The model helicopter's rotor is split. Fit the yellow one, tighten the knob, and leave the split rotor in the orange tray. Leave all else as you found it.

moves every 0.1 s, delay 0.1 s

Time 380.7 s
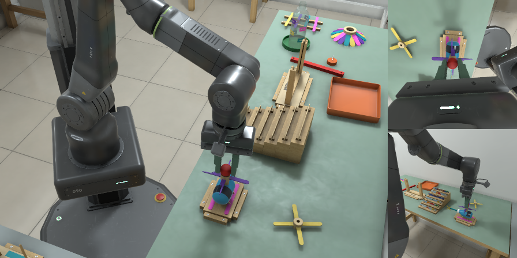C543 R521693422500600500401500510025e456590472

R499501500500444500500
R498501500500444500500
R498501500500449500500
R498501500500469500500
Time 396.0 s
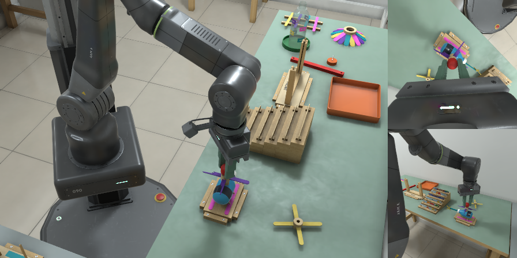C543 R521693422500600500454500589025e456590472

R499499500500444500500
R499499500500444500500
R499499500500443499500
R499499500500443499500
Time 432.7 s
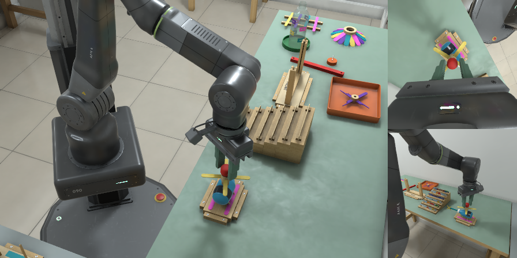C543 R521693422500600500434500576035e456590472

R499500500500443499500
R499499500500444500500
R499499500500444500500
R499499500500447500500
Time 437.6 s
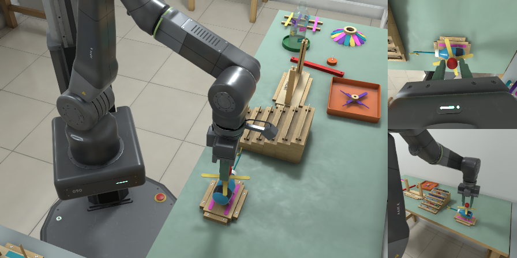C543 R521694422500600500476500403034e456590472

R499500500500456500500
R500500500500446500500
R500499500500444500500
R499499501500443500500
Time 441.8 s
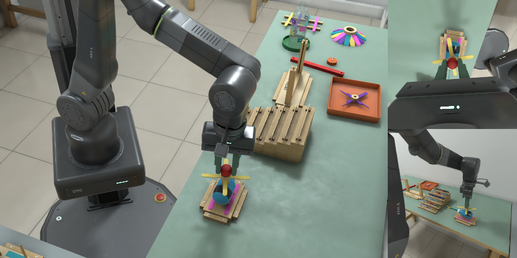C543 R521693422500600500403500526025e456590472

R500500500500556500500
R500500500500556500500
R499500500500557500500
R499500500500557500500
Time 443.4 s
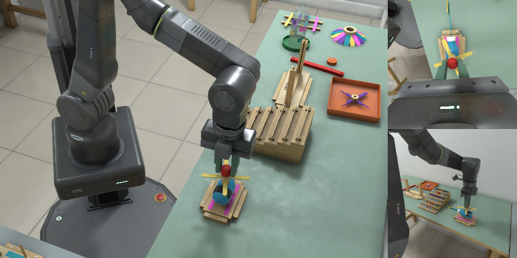C543 R521694422500600500589500455025e456590472

R499500500500557500500
R499500500500557500500
R499500500500556500500
R499500500500553500500
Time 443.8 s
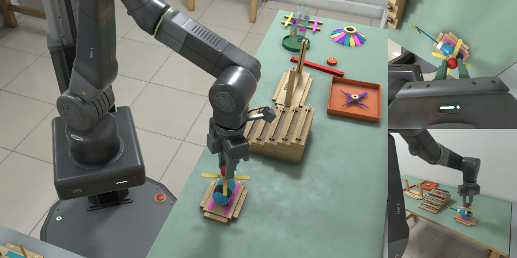C543 R521694422500600500526500403025e457590472

R499500500500534500500
hold
hold
hold
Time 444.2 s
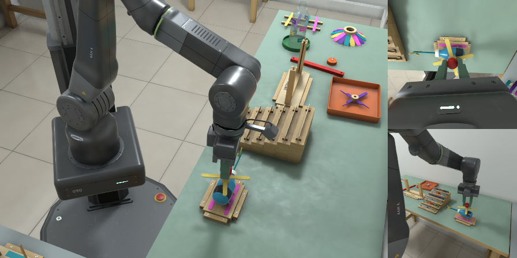C543 R521694422500600500476500403025e457590472

R499500500500500500510
R499500500500500500509
hold
hold
hold
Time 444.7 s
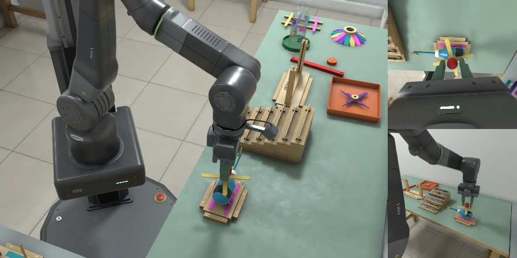C543 R521694422500600500476500403035e457590472

hold
R500500500500488500500
R500500500500465500500
R499499500500449499500
R498499500500444499500
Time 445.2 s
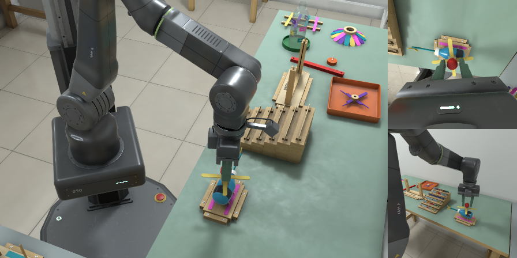C543 R521694422500600500489500401034e457591472

R499499500500444500500
R499499501500444500500
R499499501500443500500
R499500500500443500500
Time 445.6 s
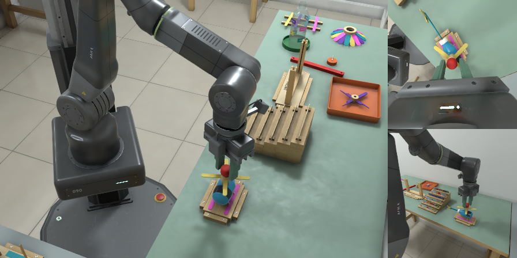C543 R521694422500600500573500432034e457590472

R499500500500444500500
R499499500500444500500
R499499500500443500500
R499499500500443500500
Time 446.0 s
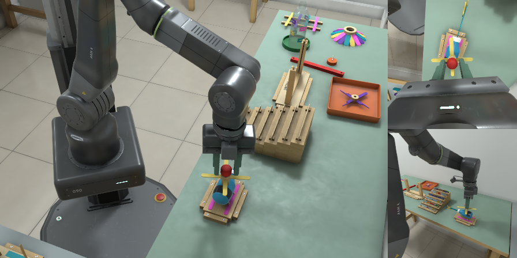C543 R521694422500600500600500509034e456590472

R499500500500444500500
R499499500500444500500
R499499500500443500500
R499499500500443500500
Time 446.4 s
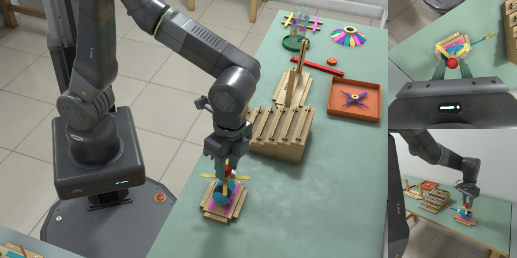C543 R521694422500600500560500580034e457590472

R499500500500444500500
R499500500500444500500
R499499501500443500500
R500499501500443500500
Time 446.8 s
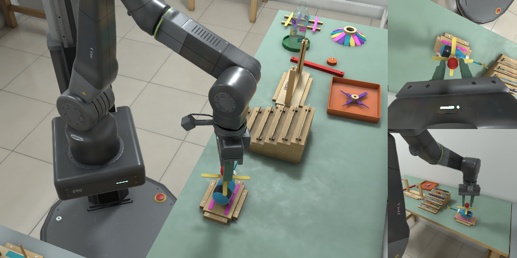C543 R521694422500600500481500598034e457590472

R500499500500444500500
R499500500500444499500
R499500500500444499500
R499499500500443500500
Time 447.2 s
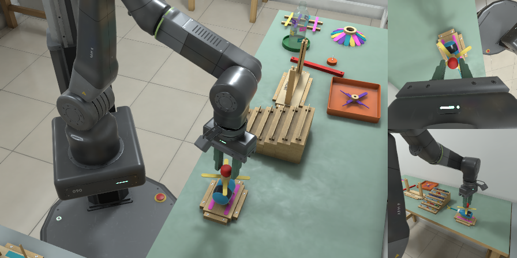C543 R521694422500600500414500552034e457590472

R499499500500443500500
R499499500500444500500
R499500500500456500500
R499500500500478500500
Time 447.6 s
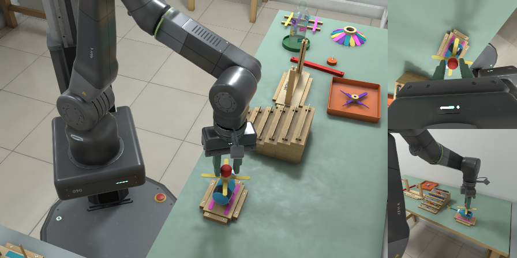C543 R521694422500600500404500471034e457590472

hold
hold
R499499500500500499466
hold
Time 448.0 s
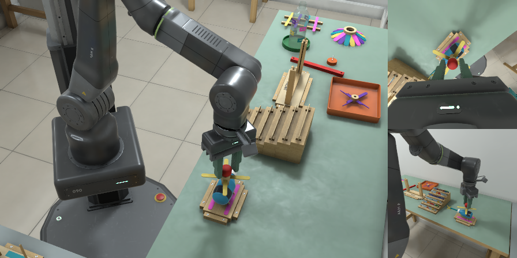C543 R521694422499600500412500453034e457591472

hold
hold
hold
hold
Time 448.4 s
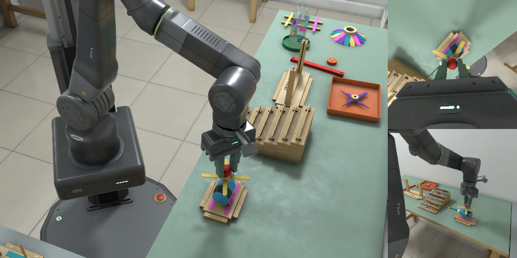C543 R521694422500600500412500453025e457590472

R499499501500504500500
R499499501500524500500
R499500500500544500500
R499500500500554500500
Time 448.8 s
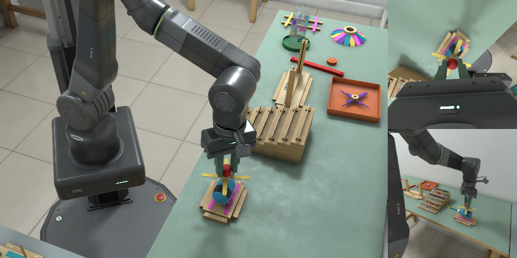C543 R521694422500600500403500475025e456590472

R499500500500556500500
R500500500500557500500
R500500500500557500500
R500500500500556500500
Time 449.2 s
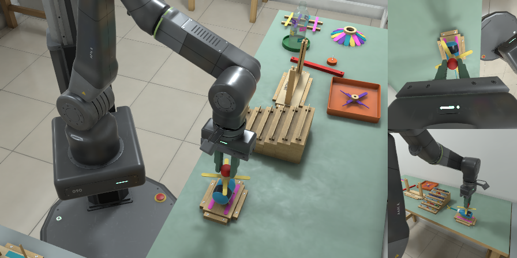C543 R521694422500600500411500545025e457590472

R500500500500556500500
R500500500500557500500
R499500500500557499500
R499500500500557499500
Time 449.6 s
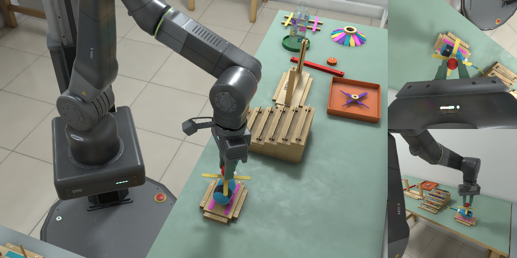C543 R521694422499600500474500597025e457591472

R499500500500556500500
R500500500500556500500
R500500500500557500500
R499500500500557500500
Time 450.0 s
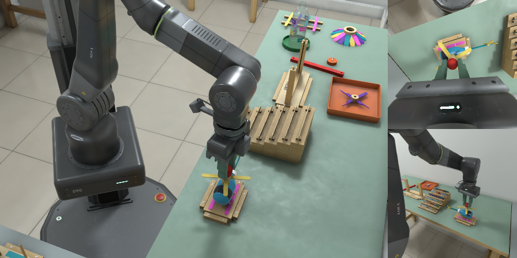C543 R521694422500600500563500578025e457590472

R499501500500556499500
R499501500500556499500
R499500500500557500500
R500500500500557500500
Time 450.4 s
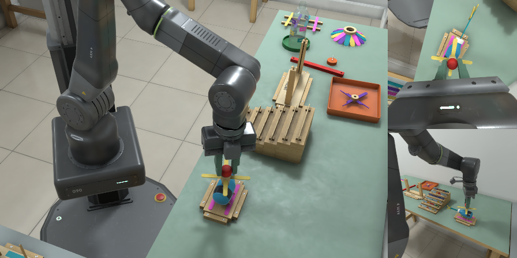C543 R521694422500600500600500506025e457590472

R499500500500557500500
R499500500500556500500
R499500500500556499500
R499500500500557500500
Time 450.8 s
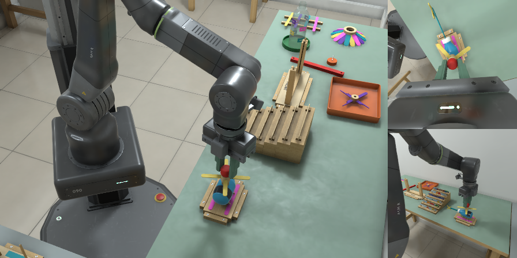C543 R521694422500600500571500430025e457590472

R499500500500557500500
R499500500500557500500
R499500500500553500500
R499500500500533500500
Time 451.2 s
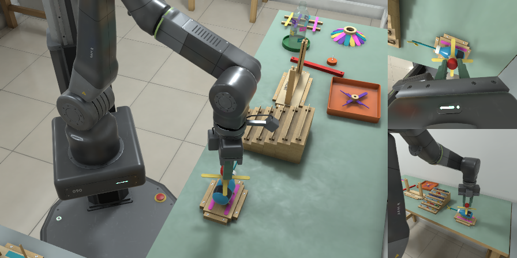C543 R521694422500600500495500400025e457590472

R499500500500512500500
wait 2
R499500500500500500510
R499500500500500500509
hold
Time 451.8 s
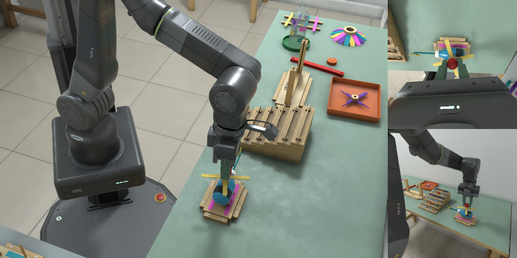C543 R521694422500600500476500403025e457590472

hold
hold
hold
R499499500500496499500
R499499500500477499500
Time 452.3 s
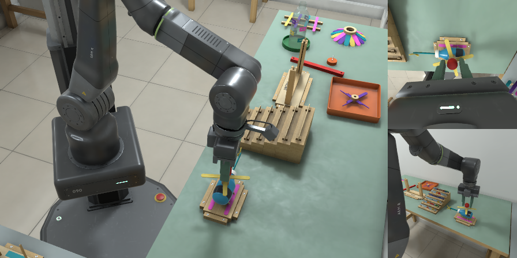C543 R521694422500600500476500403034e457591472

R499499501500456500500
R499500501500445500500
R499500500500443500500
R499499500500444500500
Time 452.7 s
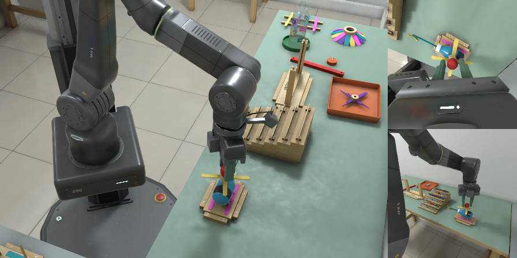C543 R521694422500600500530500404034e457590472

R499499500500444500500
R499499500500443500500
R499500500500443500500
R499499500500444500500
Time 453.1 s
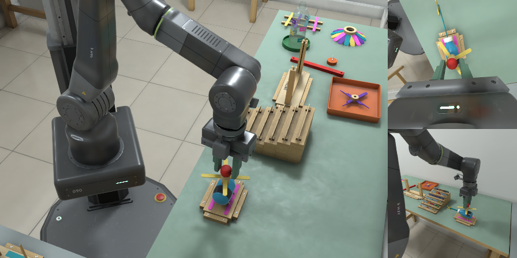C543 R521694422500600500591500458034e457590472

R499499500500444500500
R499499500500444500500
R499500500500443500500
R499500501500443500500
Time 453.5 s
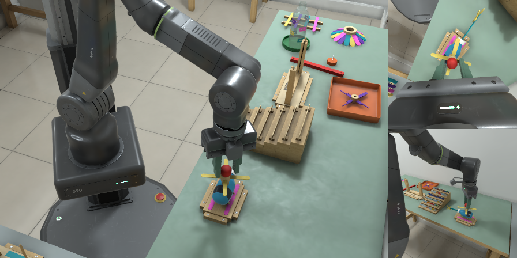C543 R521694422500600500596500529034e457590472

R499499501500444500500
R499499500500444500500
R498499500500443500500
R498500500500443500500
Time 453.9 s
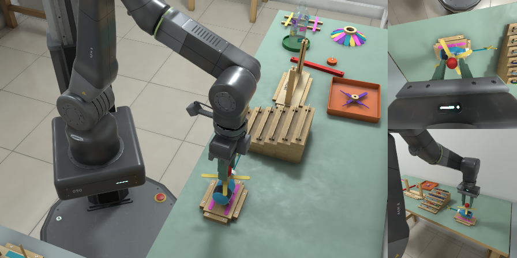C543 R521694422500600500533500594034e457590472

R499499500500444500500
R499499500500444500500
R499499500500443500500
R499500501500443500500
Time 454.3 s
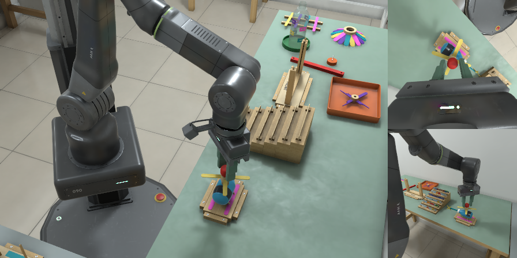C543 R521694422500600500452500588034e457590472

R499500501500444500500
R499499500500444500500
R499499500500447500500
R499499500500466500500
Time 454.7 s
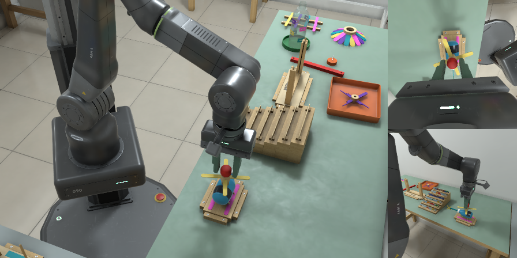C543 R521694422500600500403500523034e457590472

hold
hold
hold
R499500500500500499466
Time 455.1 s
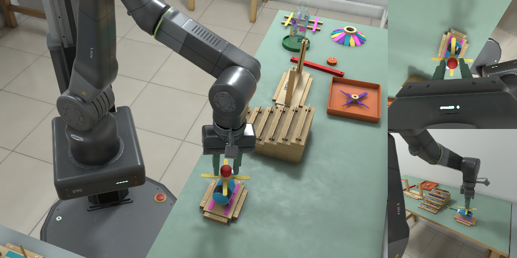C543 R521694422500600500400500493034e457590472

hold
R499499500500500500500
hold
hold
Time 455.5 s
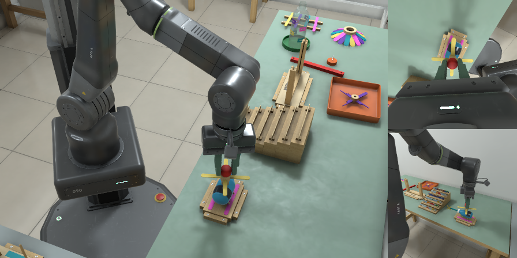C543 R521694422500600500400500493025e456590472

hold
R499499500500513500500
R499499500500535500500
R499500500500550500500
R499500500500555500500
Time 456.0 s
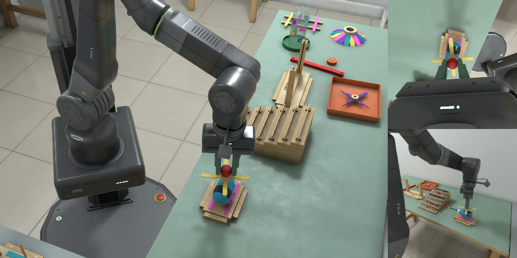C543 R521694422500600500400500507025e457590472

R499499500500557500500
R499499500500557500500
R499500500500557500500
R499500500500556500500
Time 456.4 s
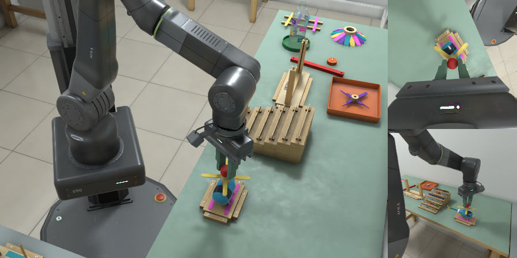C543 R521694422500600500445500584025e457590472

R499500500500556500500
R499500500500557500500
R499500500500557500500
R499500500500556500500
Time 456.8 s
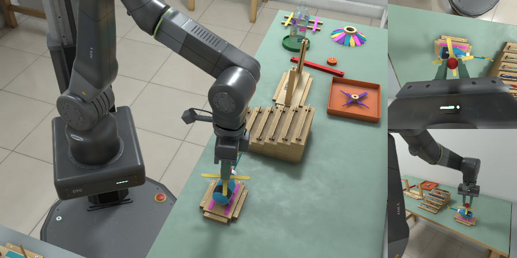C543 R521694422500600500526500597025e457590472

R499500500500556500500
R499500500500557500500
R499500500500557500500
R499500500500557500500
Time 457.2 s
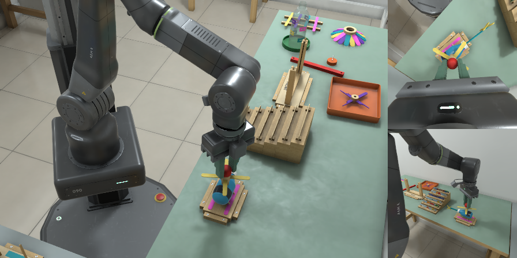C543 R521694422500600500584500555025e457590472

R499500500500557500500
R499499500500557500500
R499499500500557500500
R499499500500557500500
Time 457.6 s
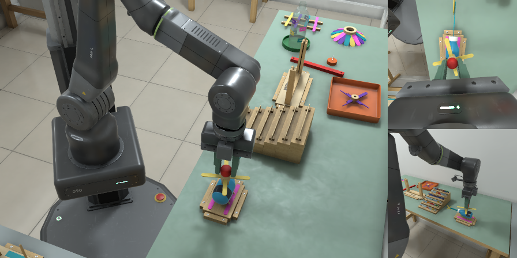C543 R521694422500600500597500475026e457590472

R499500500500557500500
R500500500499557500500
R499500500499557500500
R499500500500557500500
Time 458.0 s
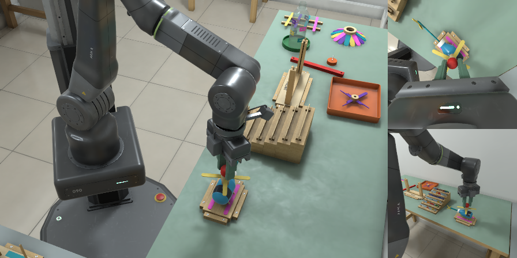C543 R521694422500600500546500411026e457590472

R499500500500545500500
R500499500500522500500
hold
R499499500
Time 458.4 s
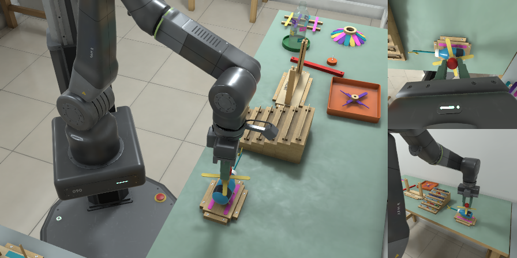C543 R521694422500600500478500402026e457590472

hold
R499499500500501499540
R499499500500501500540
R499499500500500500540
R499499500500500500540
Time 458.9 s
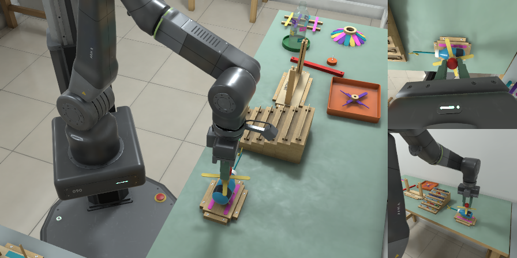C543 R521694422500600500476500403025e457590472

R499500500500500500533
R499500500
hold
hold
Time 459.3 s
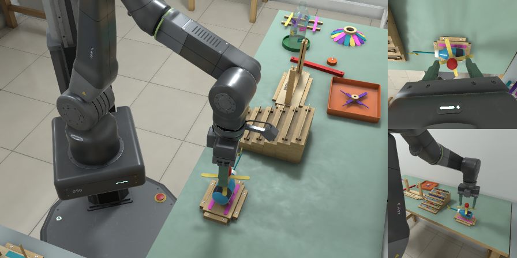C543 R521694422500600500476500403065e457591472

hold
hold
hold
hold
R499495500
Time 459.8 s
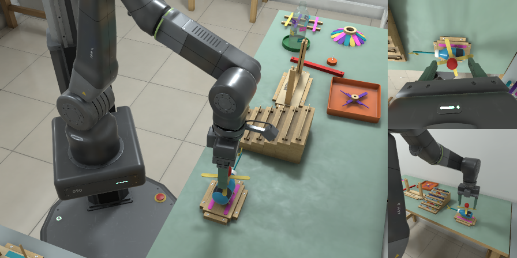C543 R521694422500600500476500403077e457591472

R499488500
R499479500499500497500
R499473501498499493500
R498471502497498488500
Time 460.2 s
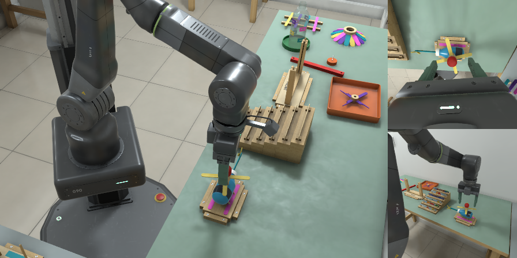C543 R521690422501600500476500403077e454590473

R495472502497497485500
R491474504497497483500
R487476505497497482500
R483479507497496482500
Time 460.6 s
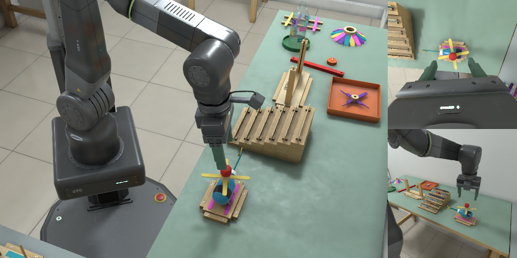C543 R519678423522598496480501402077e439586480

R479481508496496483500
R478483509496497483500
R478485509497497484500
R481488508498498487500
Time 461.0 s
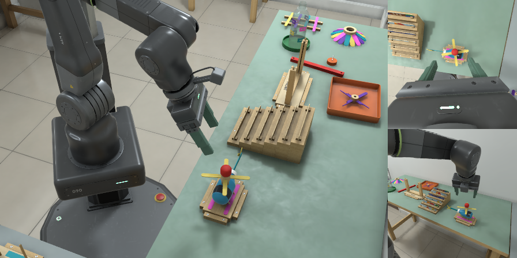C543 R511670426547588493485500401077e421586491

R486491506498498491500
R491494504499499494500
R495496502500499496500
hold
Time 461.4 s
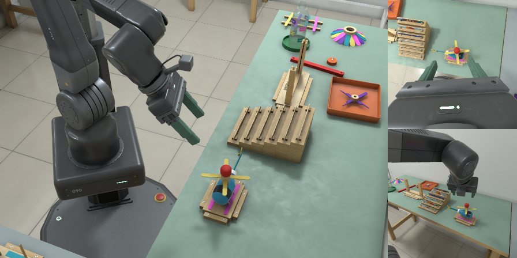C543 R504665429560580493488500401077e411588500

R499500500
hold
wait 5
R501500500
hold
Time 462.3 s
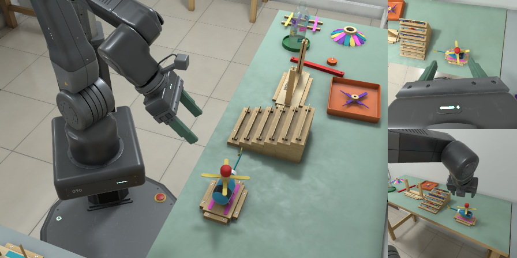C543 R504665429561579493489500401077e411588500

hold
hold
hold
hold
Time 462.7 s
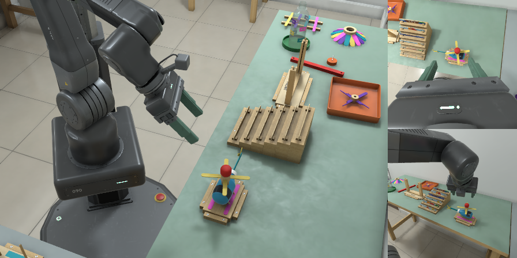C543 R504665429561579493489500401077e411588500

hold
hold
hold
hold
